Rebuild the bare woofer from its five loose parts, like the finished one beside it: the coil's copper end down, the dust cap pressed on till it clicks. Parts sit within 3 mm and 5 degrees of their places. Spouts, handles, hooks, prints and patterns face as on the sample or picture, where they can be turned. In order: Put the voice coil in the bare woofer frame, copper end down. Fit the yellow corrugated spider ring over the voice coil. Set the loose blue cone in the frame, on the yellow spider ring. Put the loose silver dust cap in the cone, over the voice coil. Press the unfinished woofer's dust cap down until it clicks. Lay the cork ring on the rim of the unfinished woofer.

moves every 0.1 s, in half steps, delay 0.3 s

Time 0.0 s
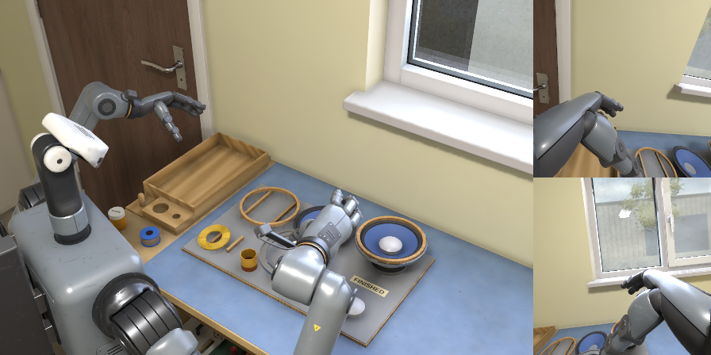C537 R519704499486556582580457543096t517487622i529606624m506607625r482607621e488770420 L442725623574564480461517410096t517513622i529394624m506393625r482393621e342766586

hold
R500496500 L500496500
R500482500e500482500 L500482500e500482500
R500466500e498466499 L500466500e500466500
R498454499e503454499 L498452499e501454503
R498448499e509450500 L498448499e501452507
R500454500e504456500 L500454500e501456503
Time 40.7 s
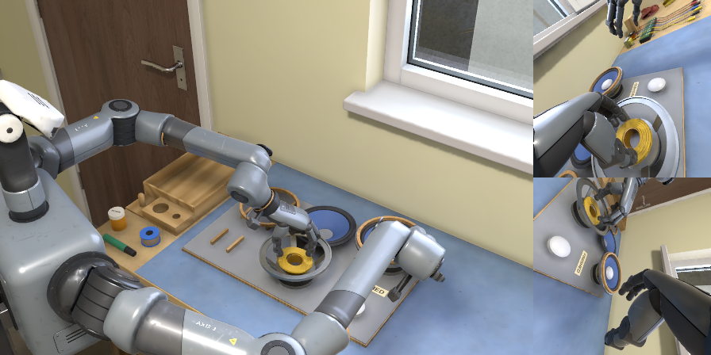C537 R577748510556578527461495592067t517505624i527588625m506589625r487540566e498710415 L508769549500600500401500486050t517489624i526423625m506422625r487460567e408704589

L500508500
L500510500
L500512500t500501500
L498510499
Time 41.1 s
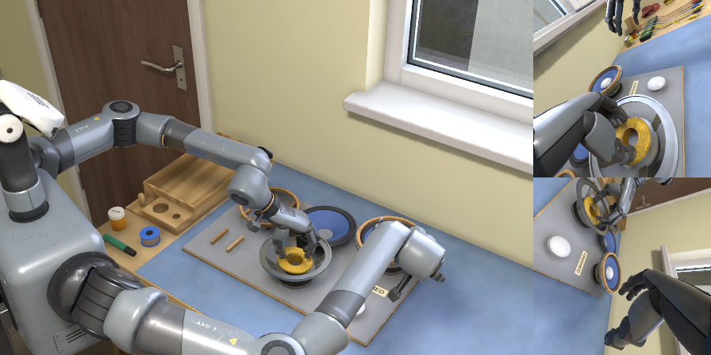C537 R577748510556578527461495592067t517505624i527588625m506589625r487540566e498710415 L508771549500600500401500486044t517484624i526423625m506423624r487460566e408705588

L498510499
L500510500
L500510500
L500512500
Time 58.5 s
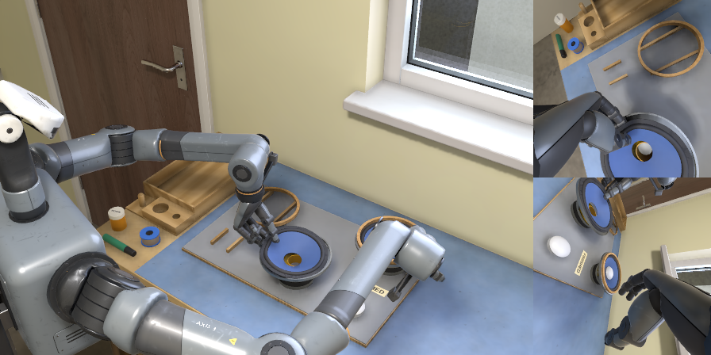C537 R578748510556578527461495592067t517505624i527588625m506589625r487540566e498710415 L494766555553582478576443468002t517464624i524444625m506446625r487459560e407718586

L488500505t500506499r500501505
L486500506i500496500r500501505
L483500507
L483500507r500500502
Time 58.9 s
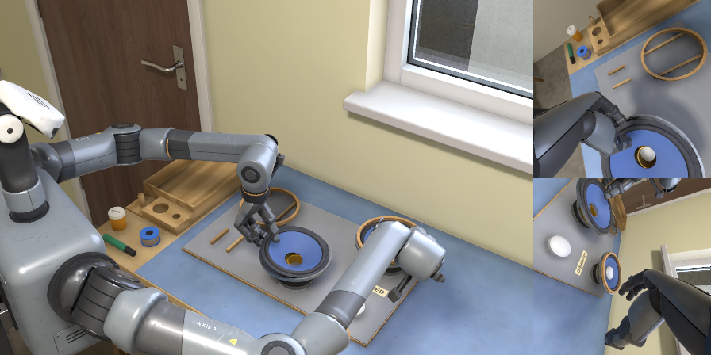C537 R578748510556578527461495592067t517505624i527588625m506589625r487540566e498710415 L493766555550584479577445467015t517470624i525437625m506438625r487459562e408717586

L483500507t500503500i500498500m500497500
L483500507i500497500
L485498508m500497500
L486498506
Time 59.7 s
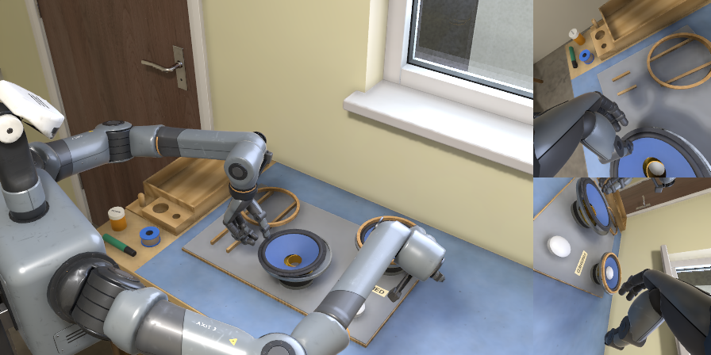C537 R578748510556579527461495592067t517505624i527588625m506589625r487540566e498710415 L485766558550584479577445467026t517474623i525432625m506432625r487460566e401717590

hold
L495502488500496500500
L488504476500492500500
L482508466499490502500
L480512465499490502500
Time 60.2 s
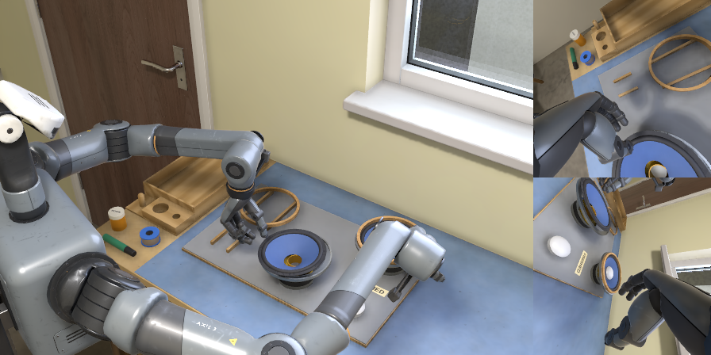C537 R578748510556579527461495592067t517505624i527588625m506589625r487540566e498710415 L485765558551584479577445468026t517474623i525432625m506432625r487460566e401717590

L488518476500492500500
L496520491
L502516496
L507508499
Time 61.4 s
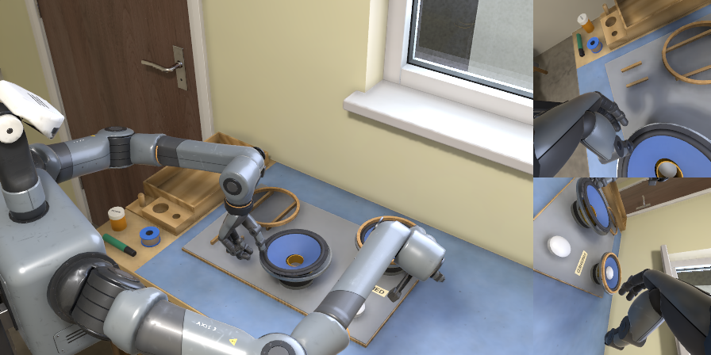C537 R577748510556578527461495592067t517505624i527588625m506589625r487540566e498710415 L484770551552584483580446474026t517474623i525432625m506432625r487460566e403720588

L498488499
L498496499
hold
hold
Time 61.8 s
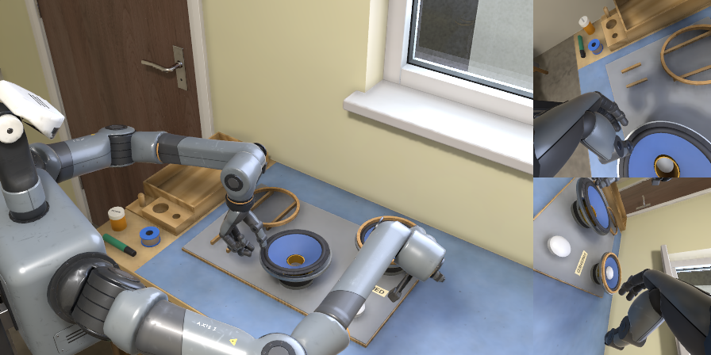C537 R577748510556578527461495592067t517505624i527588625m506589625r487540566e498710415 L485767551552584483580446474026t517474623i525432625m506432625r487460566e403719588

L501486503
L502474505500502500500
L509474522500512500500
L517482542500522500500
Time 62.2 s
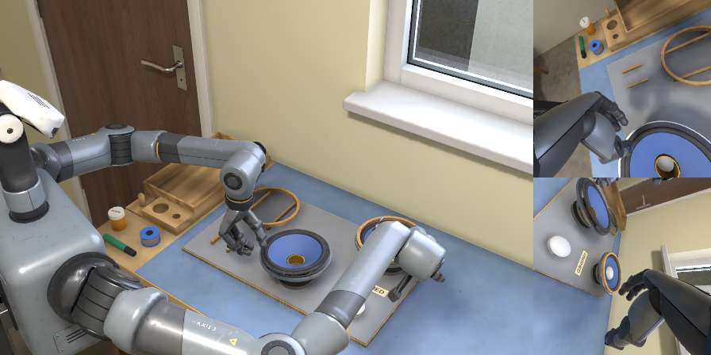C537 R578748510556579527461495592067t517505624i527588625m506589625r487540566e498710415 L485766551552584483580446474026t517474623i525432625m506432625r487460566e403719588

L523492557500530500500
L524500562500532500500
L521506556500528500500
L517512542500522500500
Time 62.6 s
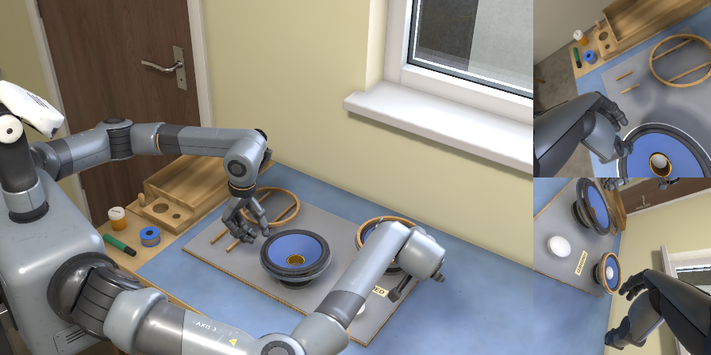C537 R577748510556578527461495592067t517505624i527588625m506589625r487540566e498710415 L488762560548584474574446460026t517474623i525432625m506432625r487460566e403715589

L510520525501514498500
L504526509501506498500
L499528502
L500528500
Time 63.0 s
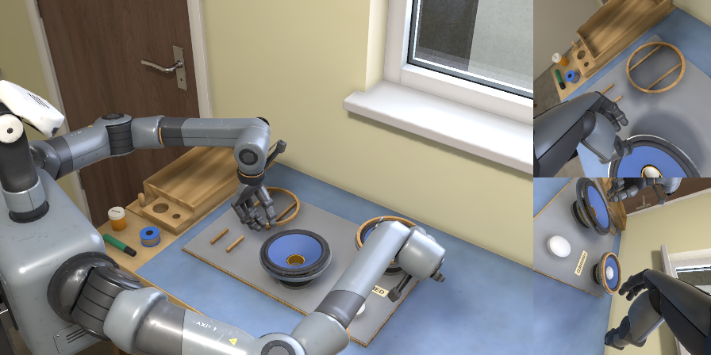C537 R578748510556578527461495592067t517505624i527588625m506589625r487540566e498710415 L491765568544584467567446450026t517474623i525432625m506432625r487460566e403713590

L502520496
L503510495
L504504493e505508494
L506500492e506510492
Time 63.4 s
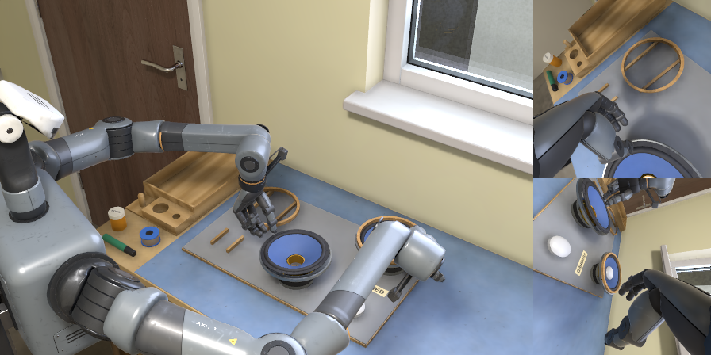C537 R577748510556578527461495592067t517505624i527588625m506589625r487540566e498710415 L491770568544584467567446450026t517474623i525432625m506432625r487460566e403716589

L505494494e507502495
L503492495
L501486498
L499482502
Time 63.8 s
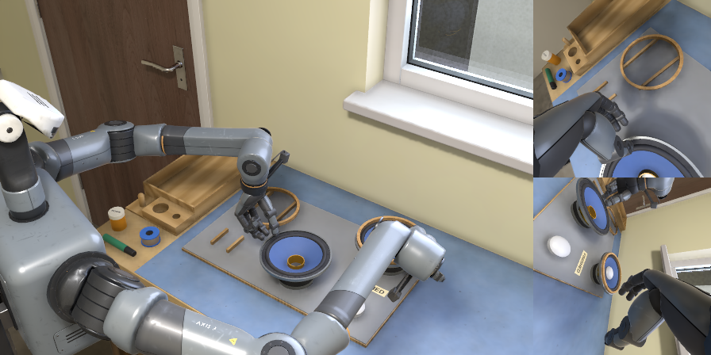C537 R578748510556578527461495592067t517505624i527588625m506589625r487540566e498710415 L493770567543584467567446450026t517474623i525432625m506432625r487460566e404717588

L498486504
hold
hold
hold
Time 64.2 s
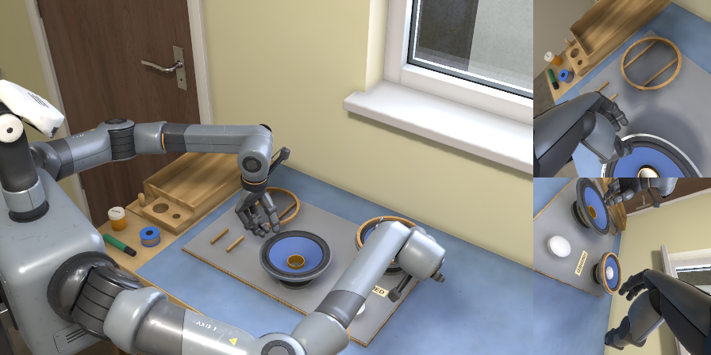C537 R577748510556578527461495592067t517505624i527588625m506589625r487540566e498710415 L493767567544584468567446450026t517474623i525432625m506432625r487460566e404715589

R490506502497500505500 L495488506
R478516507495500511500 L488474514502502501500t500497500i500504500m500503500
R460530513491500518500 L484462528507510499500t501496499i500503499m500502499
R447542516487500525500 L481460537513518500500t501488497i499506498m500506498r500500498
R442546517485500528500 L484470539520524501500t500499500i500501500m500501500r500500501
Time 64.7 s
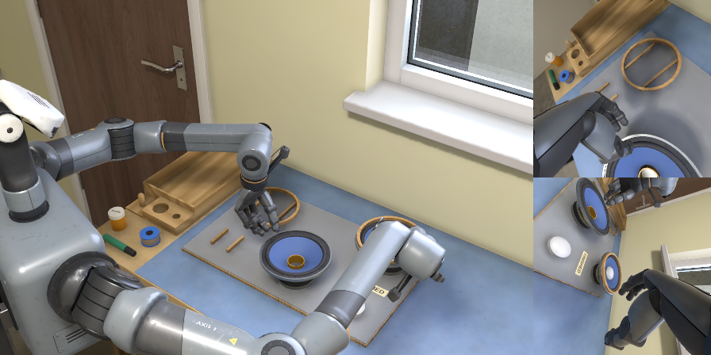C537 R575750510552581526462495592067t517505624i527588625m506589625r487540566e498710415 L491764568543584468567446449025t517474623i525432625m506432625r487460566e403714590

R441548519485500528500 L491482536522526500500t500494499i500504499m500504499r500500499
R439550518485500528500 L493490532524526501500t501489497i499507499m500506498r500500497
R439550518484500530500 L494490533524528501500t500503501i500499500m500500501r500500501
R439550518486498531500 L493490532522528500500i500496501
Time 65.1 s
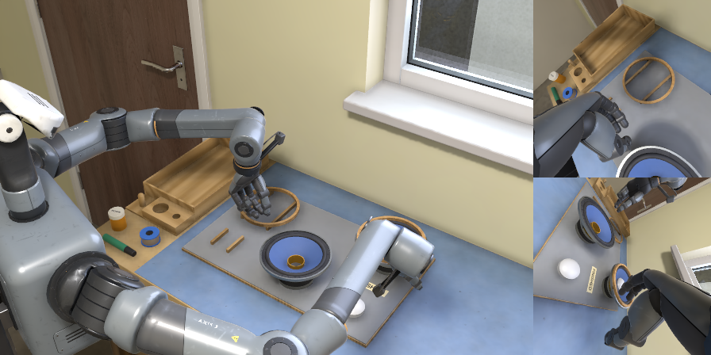C537 R564758513538591518462497593067t517505624i527588625m506589625r487540566e499712418 L488758575539588472559453435015t517467622i525436624m506436624r487460566e399708593

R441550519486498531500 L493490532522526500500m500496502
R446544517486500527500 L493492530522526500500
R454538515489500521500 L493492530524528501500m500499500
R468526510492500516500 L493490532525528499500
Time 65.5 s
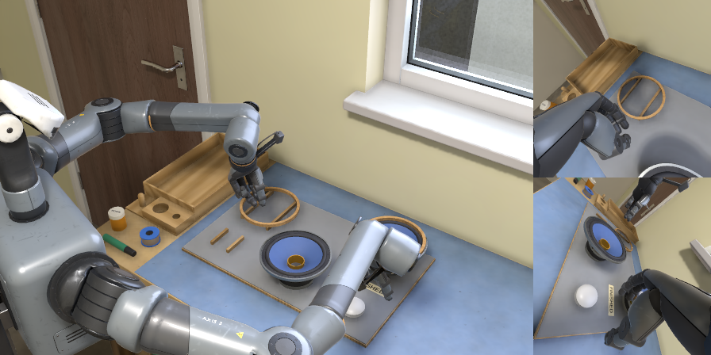C537 R548771518513599507462499593067t517505624i527588625m506589625r487540566e500716424 L486756584533593481542468415017t517469623i525436624m506437625r487460567e396703595

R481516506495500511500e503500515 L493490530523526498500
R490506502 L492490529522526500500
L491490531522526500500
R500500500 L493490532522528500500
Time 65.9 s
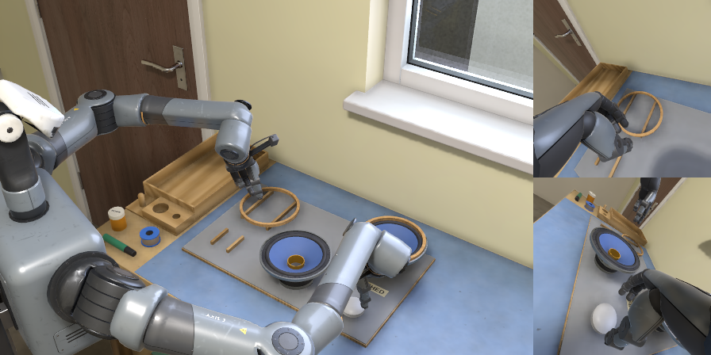C537 R541777520501600500462500593067t517505624i527588625m506589625r487540566e500718429 L485754590530595490525482405019t517471623i525435624m506436625r487460567e392700597

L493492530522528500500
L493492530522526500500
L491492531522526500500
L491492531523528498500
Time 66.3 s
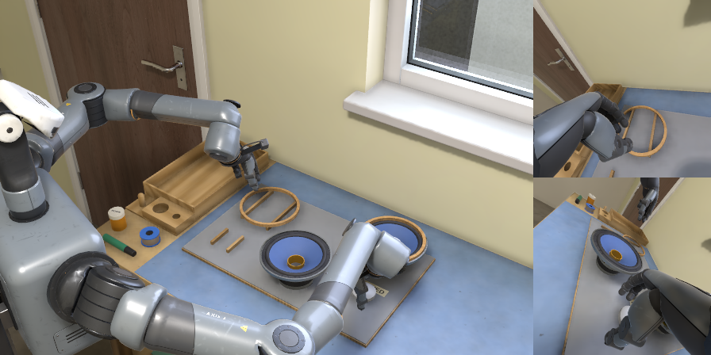C537 R540778520500600500462500593067t517505624i527588625m506589625r487540566e500718429 L483752598529596502502501400019t517471623i525435624m506436625r487460567e386696600

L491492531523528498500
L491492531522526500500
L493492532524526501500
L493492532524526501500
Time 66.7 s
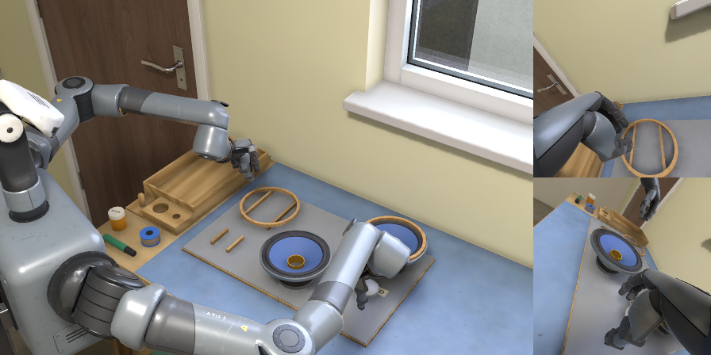C537 R540778520500600500462500593067t517505624i527588625m506589625r487540566e500718429 L482751605530595511484517403019t517471623i525435624m506436625r487460567e378693601

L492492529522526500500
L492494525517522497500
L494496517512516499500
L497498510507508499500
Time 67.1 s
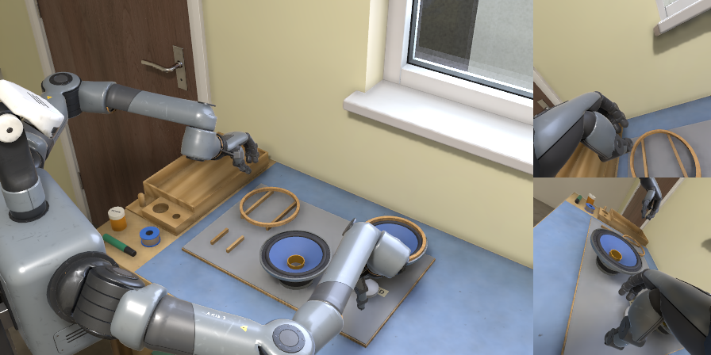C537 R540778520500600500462500593067t517505624i527588625m506589625r487540566e500718429 L480748613533592523463535414019t517471623i525435624m506436625r487460567e370691602

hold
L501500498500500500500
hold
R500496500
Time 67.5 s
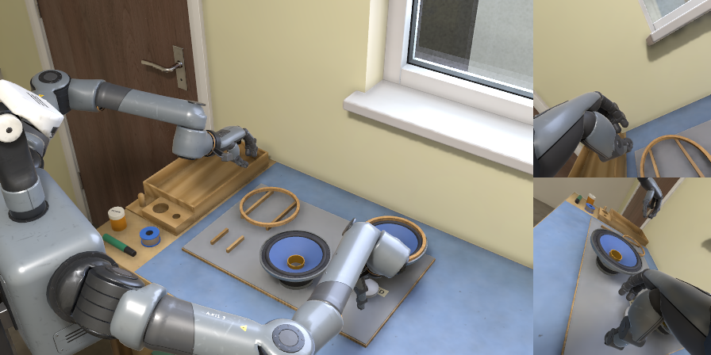C537 R540778520500600500462500593067t517505624i527588625m506589625r487540566e500718429 L479748616535590526457540419019t517471623i525435624m506436625r487460567e367690602

R500484500
R500468500500502500500
R500452500500510500500
R501446503500520500500
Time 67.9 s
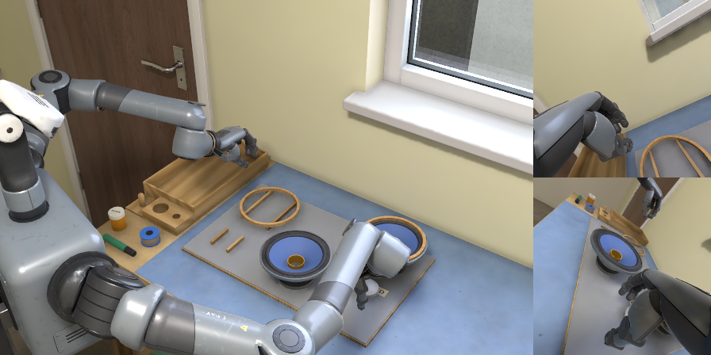C537 R540777520500600500462500593067t517505624i527588625m506589625r487540566e500717428 L479748615535590526457540419019t517471623i525435624m506436625r487460567e367690602

R504454505500530500500
R505468507500534500500
R505482507502536501500
R505490507502536501500
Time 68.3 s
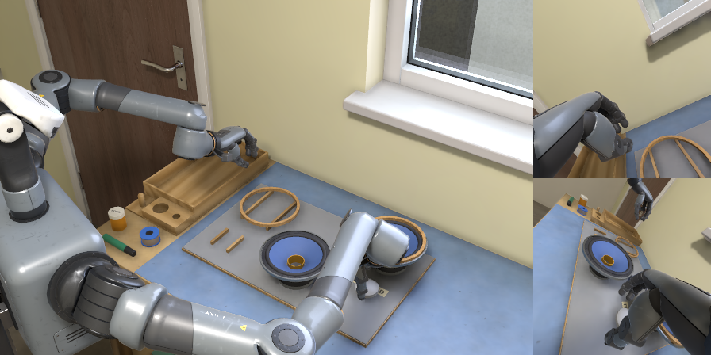C537 R541766521500600500476500597067t517505624i527588625m506589625r487540566e501713424 L479748615535590526457540419019t517471623i525435624m506436625r487460567e367690602

R504494505500534500500
R504496506500534500500e499486488
R504500506500536500500
R505500507500536500500
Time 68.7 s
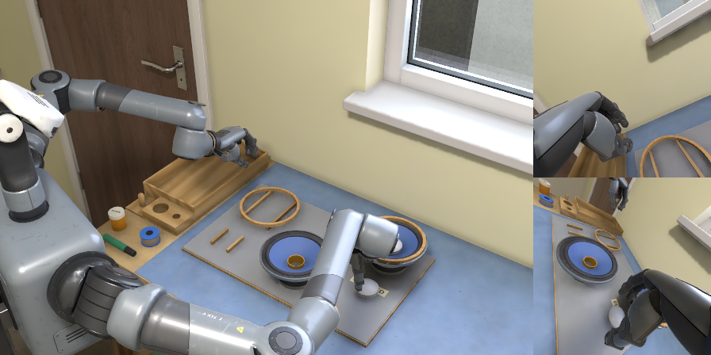C537 R542763522500600500503500600067t517505624i527588625m506589625r487540566e500711421 L479748615535590526457540419019t517471623i525435624m506436625r487460567e367690602

R505500507500536500500
R505500507502536501500
R505500507502536501500
R504500506500536500500
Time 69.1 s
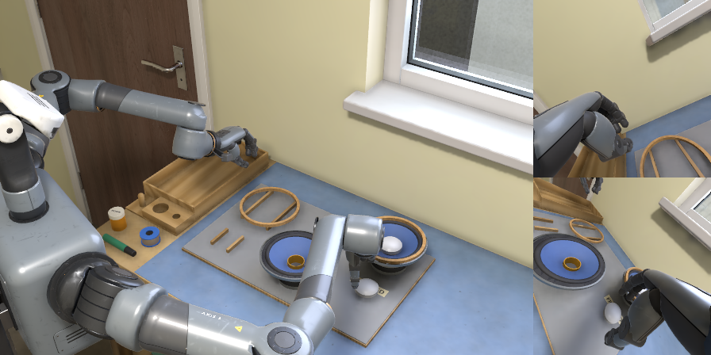C537 R543763523500600500526500597067t517505624i527588625m506589625r487540566e500709419 L479748615535590526457540419019t517471623i525435624m506436625r487460567e367690602

R504500506500536500500
R505502507500536500500
R505502507500536500500
R505500507500536500500
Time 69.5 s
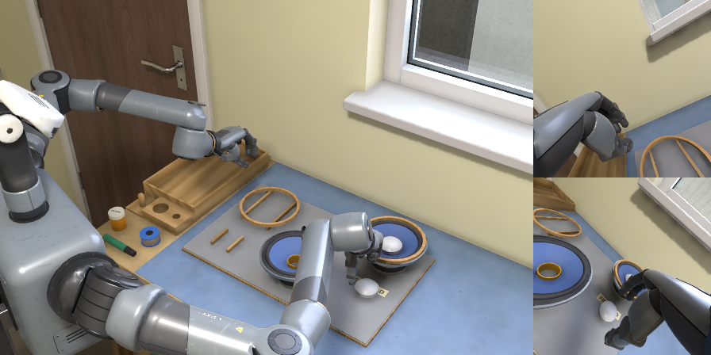C537 R544763525500600500551500586067t517505624i527588625m506589625r487540566e500711420 L479748615535590526457540419019t517471623i525435624m506436625r487460567e367690602

R505500507500536500500
R506500505500536500500
R504500506499536502500e504504522
R505500507499536502500
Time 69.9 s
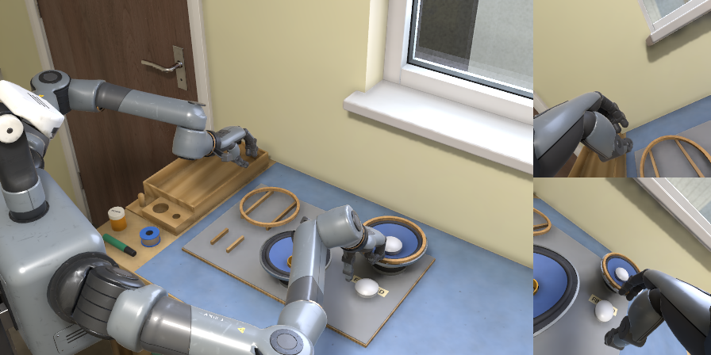C537 R546764526500600500573500568067t517505624i527588625m506589625r487540566e500714423 L479748615535590526457540419019t517471623i525435624m506436625r487460567e367690602

R505502507500536500500
R505502507500536500500
R505500507500536500500
R505500507500536500500
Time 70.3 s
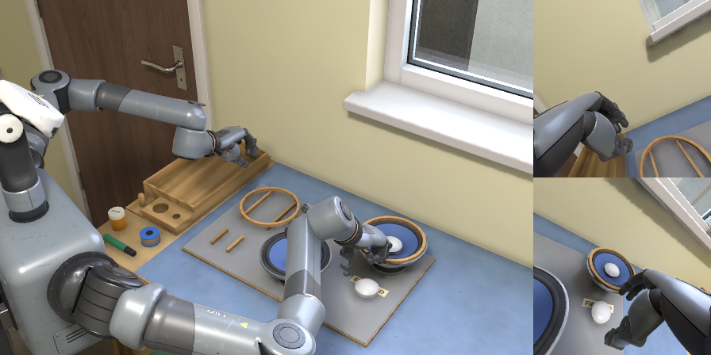C537 R547764528500600500590500543067t517505624i527588625m506589625r487540566e501716429 L479748615535590526457540419019t517471623i525435624m506436625r487460567e367690602

R504502506500536500500
R505502507500536500500
R506504505498536499500
R505506507497534501500
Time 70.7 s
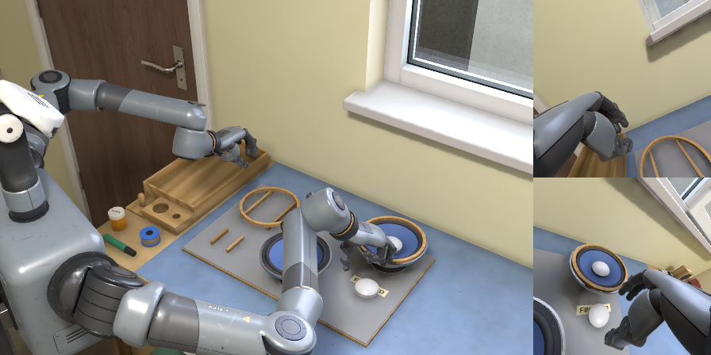C537 R548764530500600501599500516067t517505624i527588625m506589625r487540566e501719436 L479748615535590526457540419019t517471623i525435624m506436625r487460567e367690602

R505508507500534500500
R505512507500536500500e497502541
R505520507500536500500
R505528507500534500500
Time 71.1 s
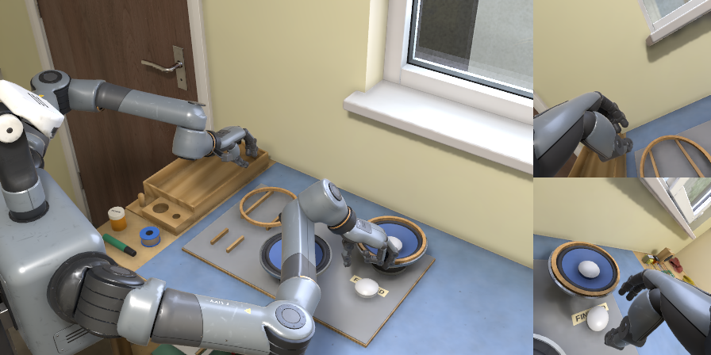C537 R549765531500600500599500490067t517505624i527588625m506589625r487540566e500721445 L479748615535590526457540419019t517471623i525435624m506436625r487460567e367690602

R504548505500528500500
R503556504500520500500
R502548501 L500500500
R500530500500502500500
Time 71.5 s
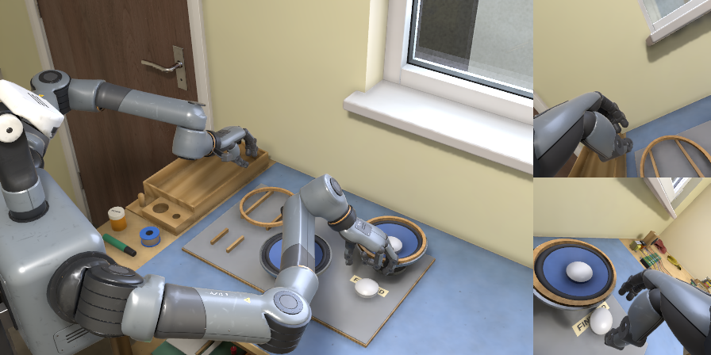C537 R551772532500600500594500465067t517505624i527588625m506589625r487540566e498724454 L479748615535590526457540419019t517471623i525435624m506436625r487460567e367690602

R498514499
hold
hold
hold
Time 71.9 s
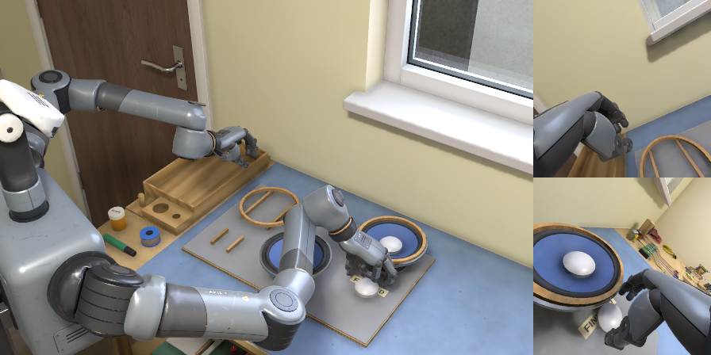C537 R551779533500600500592500461067t517505624i527588625m506589625r487540566e497727456 L479748615535590526457540419019t517471623i525435624m506436625r487460567e367690602

R502500501
R502504501
R499508502
R499510502
R499510502
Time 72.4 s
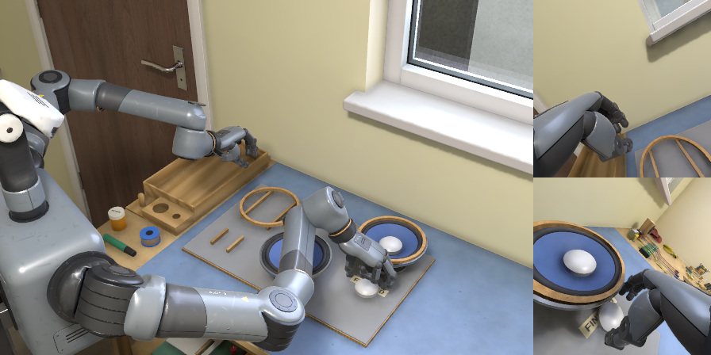C537 R551780533500600500592500461067t517505624i527588625m506589625r487540566e497727456 L479748615535590526457540419019t517471623i525435624m506436625r487460567e367690602

R499510502
R498510499
R498510499
R500510500
